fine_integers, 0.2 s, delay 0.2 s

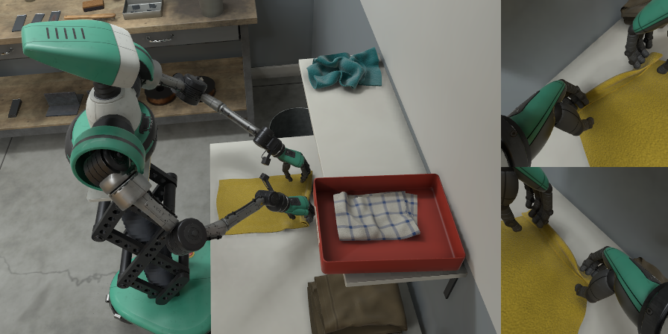R 562 -93 809, 9 9 -99, 98 19 11, 28, tips 15 25 124, 21 68 125, 4 68 125, -12 69 122, -27 71 110. L 573 72 815, 8 -11 -99, -97 21 -10, 28, tips 15 -25 124, 21 -68 125, 4 -68 125, -13 -69 121, -27 -71 109. Base. Camera 393 -1133 2241, 1 67 -74, 100 -7 -6
56179,-9261,80907,19773,24186,2010,2806,1535,2523,12396,2133,6837,12536,405,6822,12510,-1249,6905,12177,-2703,7094,10966,57334,7204,81521,19627,-24381,2132,2816,1485,-2501,12410,2102,-6817,12498,357,-6817,12519,-1262,-6853,12143,-2714,-7102,10872,0,0,0

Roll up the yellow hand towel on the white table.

56202,-9259,81238,19779,24185,2018,2841,1528,2511,12397,2134,6806,12534,404,6816,12514,-1253,6920,12182,-2709,7109,10967,58556,6677,82762,18687,-24544,1287,2831,1467,-2434,12427,2105,-6894,12563,354,-6820,12516,-1259,-6858,12140,-2708,-7107,10869,-11,0,0
